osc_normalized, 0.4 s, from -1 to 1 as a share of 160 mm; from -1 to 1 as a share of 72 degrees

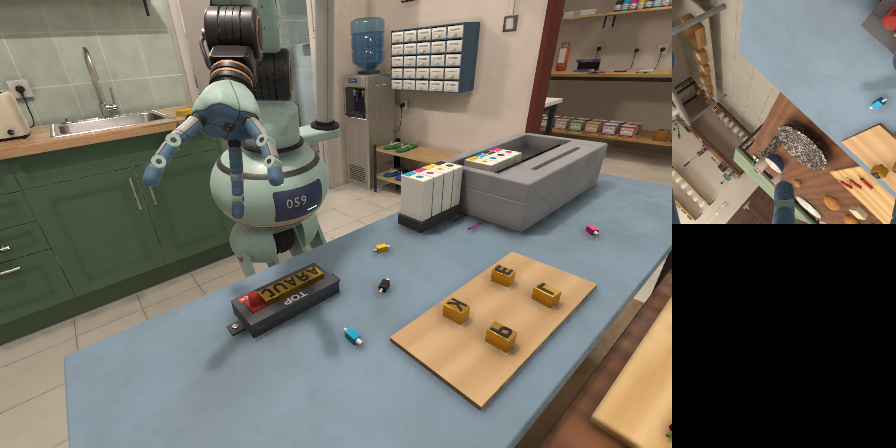R 373 -286 220, 53 -44 -72, 17 89 -41, 142, tips 0 -82 147, 71 41 146, -71 41 147. Base. Camera 802 -419 371, -73 52 -45, 61 79 -7

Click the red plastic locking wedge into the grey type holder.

[0.000, 0.002, 0.019, -0.026, -0.039, 0.000, -1.00, 0.000, 0.000, 0.000, 0.000, 0.000, 0.000, 0.000, 0.000, 0.000, 0.000, 0.000, 0.000]
